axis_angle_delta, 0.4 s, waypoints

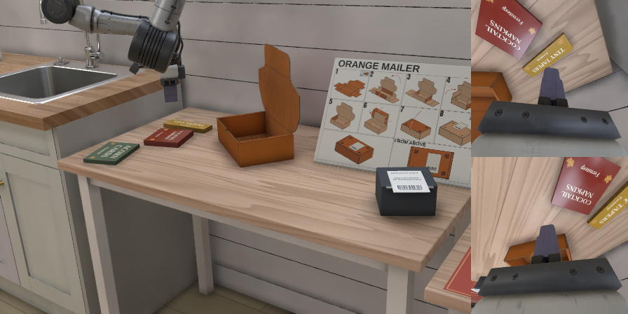R 6 32 943, 0 0 -100, 41 91 0, 0. L 81 205 942, 0 0 -100, 41 91 0, 0. Base. Camera -693 -1498 1395, 48 80 -36, 85 -53 -6

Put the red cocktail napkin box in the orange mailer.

right position: -6.9 6.0 -8.6; rotation: -0.01 0.00 -1.00 26.5
left position: -1.9 -0.8 -8.5; rotation: -0.01 0.00 -1.00 26.5
base: 0.0 0.0 0.0
